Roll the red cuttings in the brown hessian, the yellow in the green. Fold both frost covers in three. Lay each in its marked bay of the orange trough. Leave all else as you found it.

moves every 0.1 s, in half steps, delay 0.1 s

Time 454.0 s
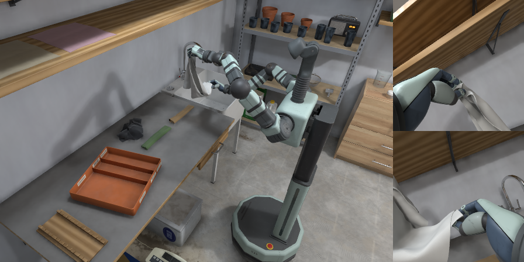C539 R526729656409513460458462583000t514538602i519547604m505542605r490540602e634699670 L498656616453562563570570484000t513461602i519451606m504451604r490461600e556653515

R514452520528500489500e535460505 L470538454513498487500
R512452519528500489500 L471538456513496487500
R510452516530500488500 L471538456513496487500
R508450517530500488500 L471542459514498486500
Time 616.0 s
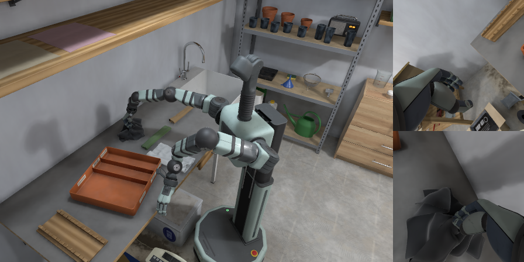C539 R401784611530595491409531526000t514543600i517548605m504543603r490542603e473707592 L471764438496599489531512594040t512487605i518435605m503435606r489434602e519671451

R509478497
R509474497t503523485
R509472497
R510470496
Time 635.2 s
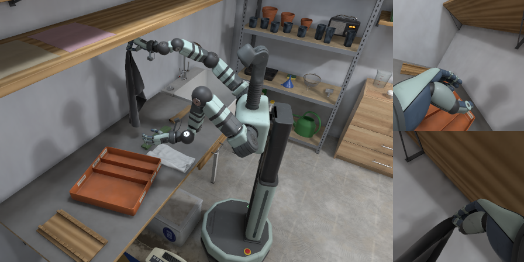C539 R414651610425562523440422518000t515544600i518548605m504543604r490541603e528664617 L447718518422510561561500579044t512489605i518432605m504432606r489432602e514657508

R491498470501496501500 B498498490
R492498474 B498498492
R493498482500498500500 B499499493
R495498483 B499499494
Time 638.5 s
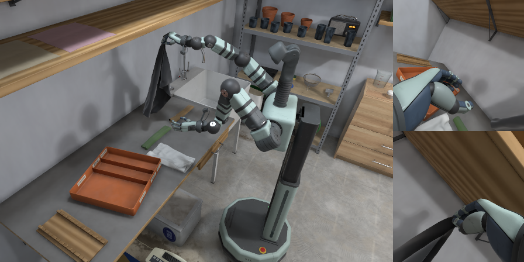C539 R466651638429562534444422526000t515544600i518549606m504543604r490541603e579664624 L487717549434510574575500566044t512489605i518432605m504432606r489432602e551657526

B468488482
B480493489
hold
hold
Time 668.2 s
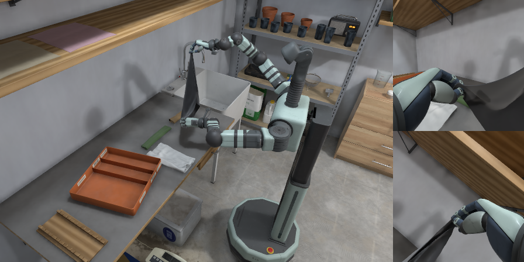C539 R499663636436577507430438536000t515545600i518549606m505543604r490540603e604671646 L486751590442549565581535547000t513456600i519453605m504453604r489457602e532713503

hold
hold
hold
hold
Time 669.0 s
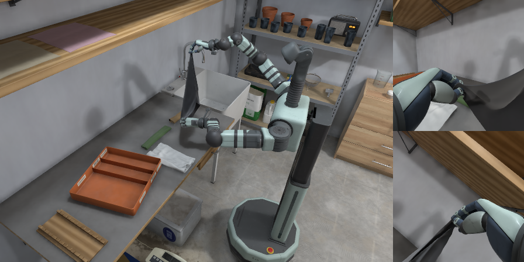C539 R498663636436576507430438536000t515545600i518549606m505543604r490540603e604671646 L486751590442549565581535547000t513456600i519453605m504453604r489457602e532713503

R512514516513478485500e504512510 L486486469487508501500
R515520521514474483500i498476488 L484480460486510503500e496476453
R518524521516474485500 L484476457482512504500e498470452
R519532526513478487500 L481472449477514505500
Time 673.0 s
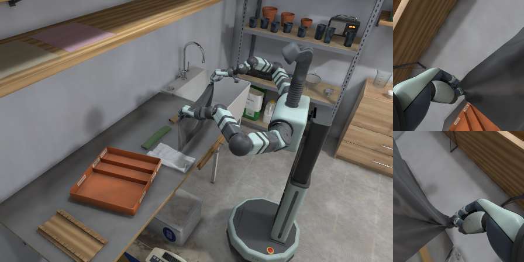C539 R533713640448585504415448507000t515545600i518549606m505542604r490540603e639699669 L489711542455585527574552457000t512456600i518453605m504453604r489457602e552679453

hold
B499499499
B491495491
B478488477
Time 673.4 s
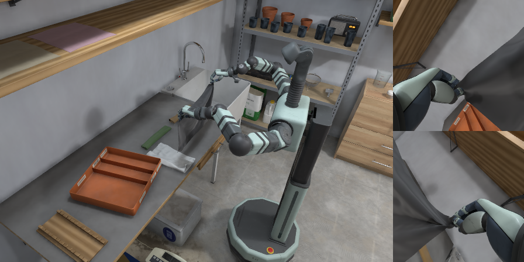C539 R534713641448585504415448507000t515545600i518549606m505542604r490540603e639699669 L489711542456586527574552457000t512456600i518453605m504453604r489457602e552679453

L513494502500502503500 B466482463
B460479458
B462481461
B473486472
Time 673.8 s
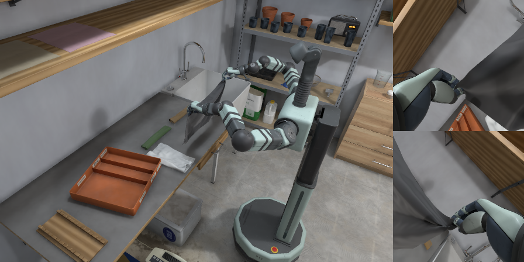C539 R563712653449585510416448516000t515545600i518549606m505542604r490540603e675699670 L509710560458585532567553448000t512456600i518453605m504453604r489457602e561680466

B488494487
hold
L476510495
hold
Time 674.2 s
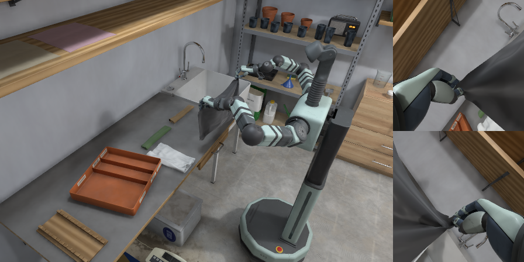C539 R572713656449585512417448519000t515545600i518549606m505542604r490540603e679699669 L514711565460585533566552446000t512456600i518453605m504453604r489457602e563680468

hold
hold
hold
hold
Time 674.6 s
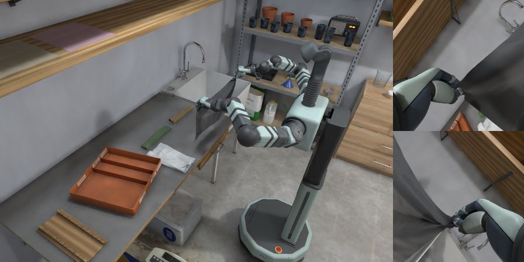C539 R572713656449585512417448519000t515545600i518549606m505542604r490540603e680699669 L514710565459585533566553446000t512456600i518453605m504453604r489457602e563680468

hold
hold
hold
hold
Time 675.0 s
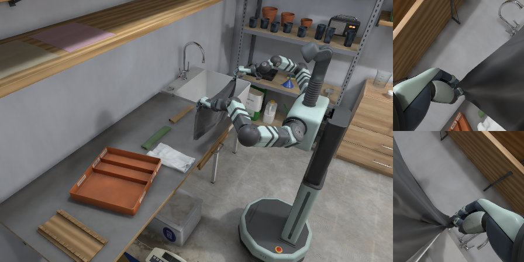C539 R571713657450586512417448519000t515545600i518549606m505542604r490540603e680699669 L513711565460585533566552446000t512456600i518453605m504453604r489457602e563680468

hold
hold
hold
hold
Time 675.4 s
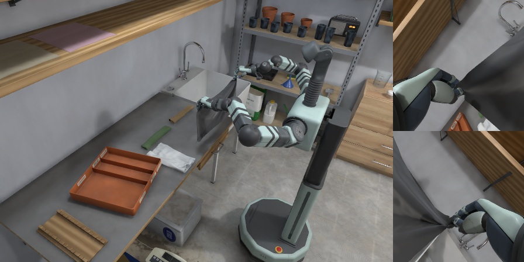C539 R572713656449585512417448519000t515545600i518549606m505542604r490540603e680699669 L514710565459585533566553446000t512456600i518453605m504453604r489457602e563680468

hold
hold
hold
hold
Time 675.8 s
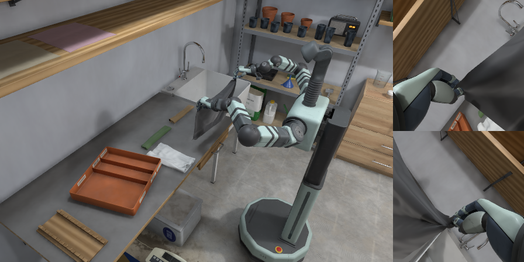C539 R572713656449585512417448519000t515545600i518549606m505542604r490540603e680699669 L514711565459585533566552446000t512456600i518453605m504453604r489457602e563680468

hold
hold
hold
hold
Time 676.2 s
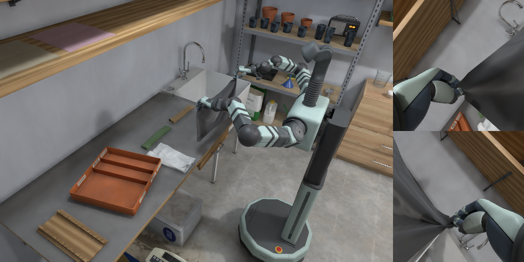C539 R572713656449585512417448519000t515545600i518549606m505542604r490540603e680699669 L514711565459585533566552446000t512456600i518453605m504453604r489457602e563680468

hold
hold
hold
hold
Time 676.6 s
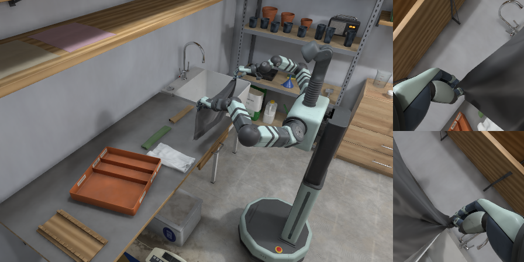C539 R572713656449585512417448519000t515545600i518549606m505542604r490540603e680699669 L514711565459585533566552446000t512456600i518453605m504453604r489457602e563680468

hold
hold
hold
hold
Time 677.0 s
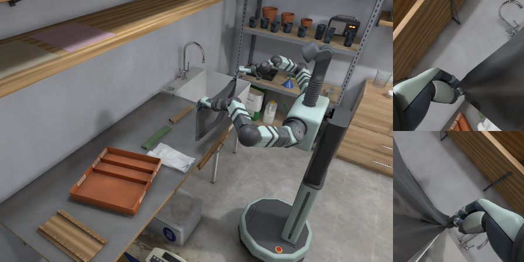C539 R572713656449585512417448519000t515545600i518549606m505542604r490540603e680699669 L514711565459585533566552446000t512456600i518453605m504453604r489457602e563680468

hold
hold
hold
hold
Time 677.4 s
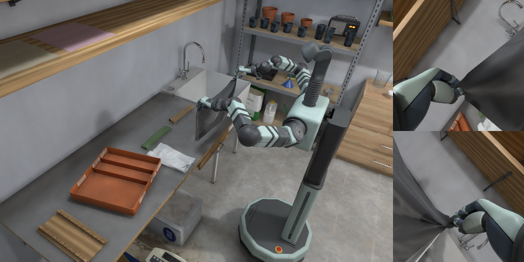C539 R572713656449585512417448519000t515545600i518549606m505542604r490540603e680699669 L514711565459585533566552446000t512456600i518453605m504453604r489457602e563680468

hold
hold
hold
hold
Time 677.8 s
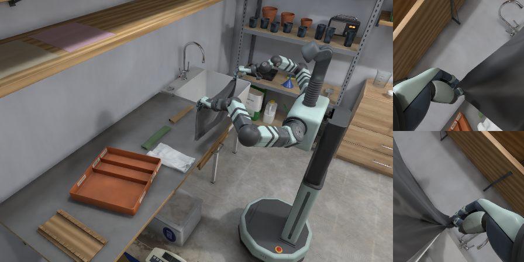C539 R572713656449585512417448519000t515545600i518549606m505542604r490540603e680699669 L514711565459585533566552446000t512456600i518453605m504453604r489457602e563680468

hold
hold
hold
hold
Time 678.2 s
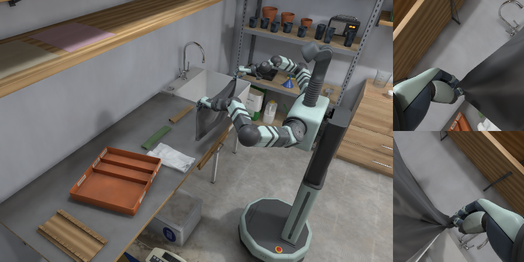C539 R572713656449585512417448519000t515545600i518549606m505542604r490540603e680699669 L514711565459585533566552446000t512456600i518453605m504453604r489457602e563680468

hold
hold
hold
hold
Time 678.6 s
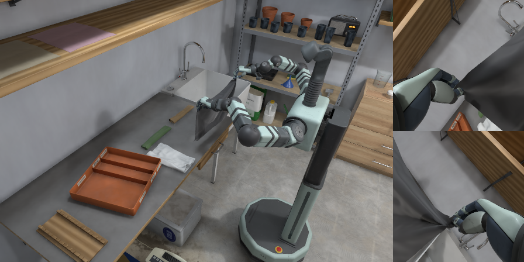C539 R572713656449585512417448519000t515545600i518549606m505542604r490540603e680699669 L514711565459585533566552446000t512456600i518453605m504453604r489457602e563680468

hold
hold
R506504497500502497500 L506504494497500497500
R510510496499504493500 L509510492494498494500
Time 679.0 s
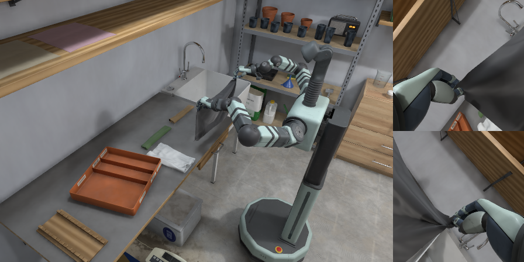C539 R572713656449585512417448519000t515545600i518549606m505542604r490540603e680699669 L514711565459585533566552446000t512456600i518453605m504453604r489457602e563680468

R514518492497508489500 L513518487492496491500
R516524490495510486500 L514524486492496489500
R516528490493510484500 L514526483490496487500
R517528489495510483500 L514526483490496487500
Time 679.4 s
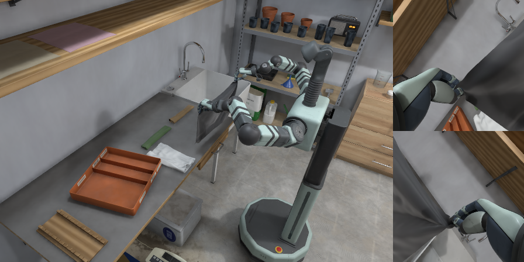C539 R574717655457589512414455525000t515545600i518549606m505542604r490540603e678697669 L516715563465589528570545445000t512456600i518453605m504453604r489457602e563679469

R519528490496510484500 L516526482490496487500
R517526492496510484500 L514526483489496489500
R516522493496508487500 L513522487490498490500
R511514495497506491500e489486497 L510514490493498493500
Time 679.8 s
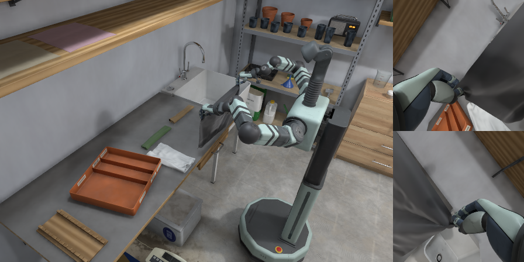C539 R578723654468594512412466533000t515545600i518549606m505542604r490540603e674695669 L519721560473594520576534444000t512456600i518453605m504453604r489457602e563677470

R506506497e494488497 L507506493
R504500499500502497500 L504500496499500499500
hold
Ri498476488
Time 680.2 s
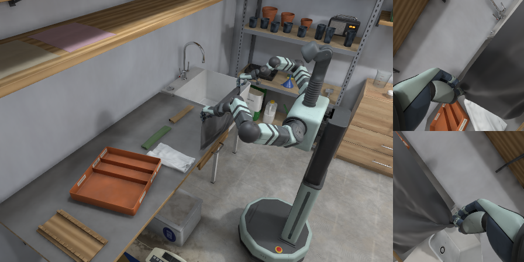C539 R579726653473596511411470536000t515545600i518549606m505542604r490540603e673693668 L520723558476596517577529444000t512456600i518453605m504453604r489457602e563677470

hold
hold
L501500499
hold
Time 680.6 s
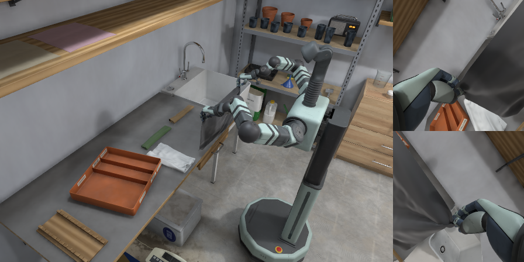C539 R579725653473596511411471536000t515545600i519549606m505542604r490540603e673693668 L520723558476596517577529444000t512456600i518453605m504453604r489457602e563677470

hold
hold
hold
hold
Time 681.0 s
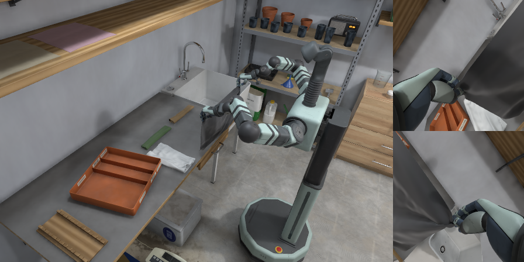C539 R579725653473596511411471536000t515545600i519549606m505542604r490540603e673693668 L520723558476596517577529444000t512456600i518453605m504453604r489457602e563677470

hold
hold
hold
hold
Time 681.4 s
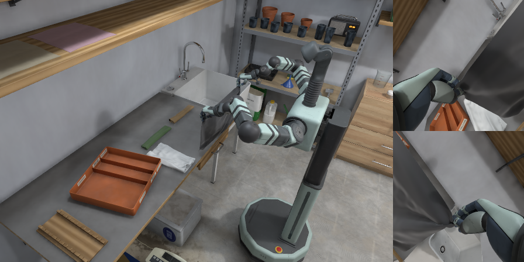C539 R579725653473596511411471536000t515545600i519549606m505542604r490540603e673693668 L520723558476596517577529444000t512456600i518453605m504453604r489457602e563677470

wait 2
R510506493499502499500 L510504493500498500500
R517514489499508499500e499492499 L519512490499496499500
R524522485499512496500e494484497 L526522486499494496500
R526530483497512494500e493482496 L528530486497494494500
